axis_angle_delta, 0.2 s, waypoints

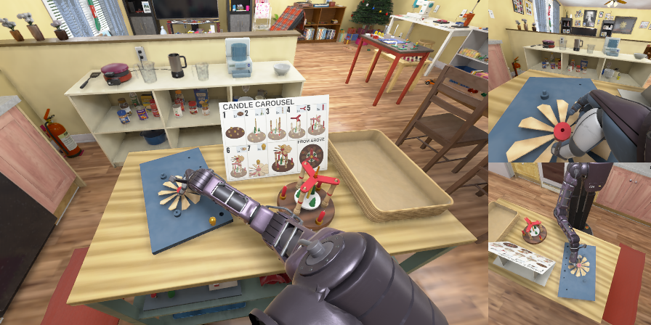R 613 -213 58, 38 43 -82, 74 -67 -1, 34, tips 13 6 105, 12 70 105, 5 36 62, -9 34 56, -18 33 50. Base. Head -43 44. Camera 111 -59 640, 52 -49 -70, -69 -73 0

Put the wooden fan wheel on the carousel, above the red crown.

position: 0.2 0.4 -1.6; gripper: 2.6; thumb: 0.0 0.5 0.0; index: 0.0 -0.8 0.0; middle: 0.0 0.0 0.0; ring: 0.0 0.0 0.0; little: 0.0 0.0 0.0
